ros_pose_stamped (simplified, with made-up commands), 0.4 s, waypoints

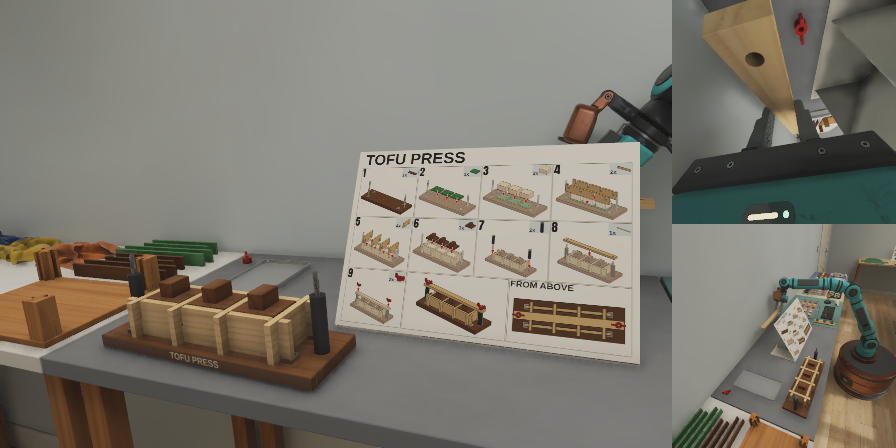R 932 231 1011, 10 65 -76, -99 15 0, 29. Base. Camera -2 407 1185, 94 27 -22, 26 -96 -7
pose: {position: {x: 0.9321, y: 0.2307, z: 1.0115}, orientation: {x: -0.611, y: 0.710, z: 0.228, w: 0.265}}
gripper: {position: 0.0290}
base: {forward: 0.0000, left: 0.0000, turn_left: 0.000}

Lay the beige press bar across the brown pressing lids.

pose: {position: {x: 0.9128, y: 0.2460, z: 1.1407}, orientation: {x: -0.611, y: 0.709, z: 0.230, w: 0.268}}
gripper: {position: 0.0191}
